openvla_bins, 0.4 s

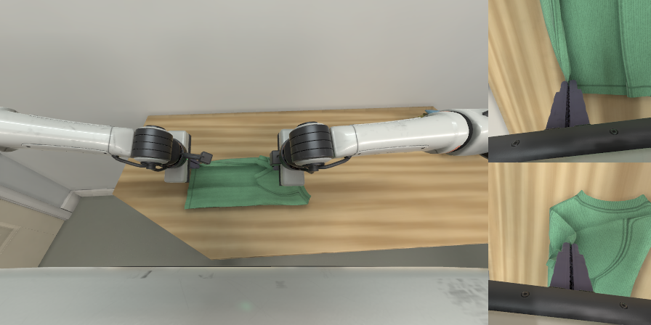R 107 12 524, -1 15 99, 1 99 -15, 2. L -168 7 559, 0 15 99, 1 99 -15, 3. Base. Head 0 54. Camera 1265, 0 -59 -81

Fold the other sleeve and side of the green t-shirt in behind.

128 132 128 131 128 128 6 128 129 128 129 128 128 3 128 128 128 128 128
